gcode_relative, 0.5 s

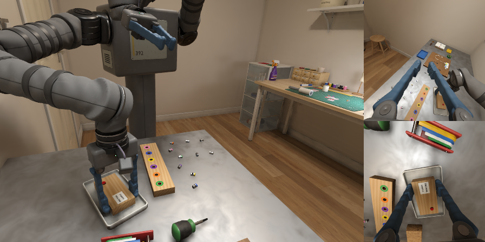R 531 -337 31, 0 0 -100, 6 -100 0, 59. L 438 -139 386, 93 6 -36, 9 -99 7, 20. Camera 913 -455 413, -71 57 -41, 61 79 4

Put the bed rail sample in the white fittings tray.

T1 G91 G1 X-0.2 Y-0.2 Z-1.3 A-0.3 B-0.3 C0.0 S68.8
